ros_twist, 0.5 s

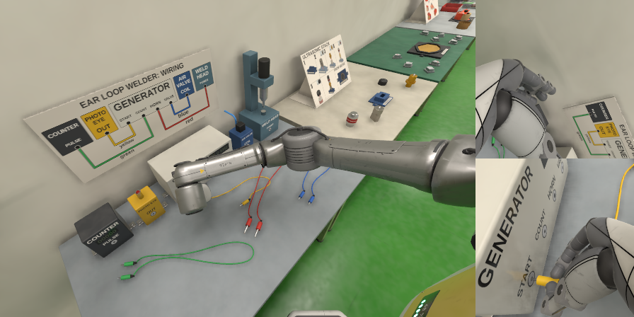R 747 -13 41, 66 30 -69, -1 -91 -41, 0, tips 18 40 123, 19 61 124, 7 49 68, -11 47 60. L 534 386 475, 62 -77 -14, -66 -61 44, 104, tips 9 10 133, 25 -112 135, 6 -113 135, -11 -113 131. Base. Camera 248 144 704, 54 -45 -71, -70 -71 -7

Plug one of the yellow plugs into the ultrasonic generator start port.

right_twist: {linear: {x: 0.008, y: 0.000, z: -0.001}, angular: {x: 0.00, y: 0.00, z: 0.00}}
right_gripper: {position: 0.000}
right_thumb: {thumb_x: 0.001, thumb_y: 0.014, thumb_z: -0.009}
right_index: {index_x: 0.003, index_y: -0.011, index_z: -0.010}
right_middle: {middle_x: 0.000, middle_y: 0.000, middle_z: 0.000}
right_ring: {ring_x: 0.000, ring_y: 0.000, ring_z: 0.000}
left_twist: {linear: {x: 0.000, y: 0.000, z: 0.000}, angular: {x: 0.00, y: 0.00, z: 0.00}}
left_gripper: {position: 0.104}
left_thumb: {thumb_x: 0.000, thumb_y: 0.000, thumb_z: 0.000}
left_index: {index_x: 0.000, index_y: 0.000, index_z: 0.000}
left_middle: {middle_x: 0.000, middle_y: 0.000, middle_z: 0.000}
left_ring: {ring_x: 0.000, ring_y: 0.000, ring_z: 0.000}
cmd_vel: {linear: {x: 0.000, y: 0.000}, angular: {z: 0.000}}
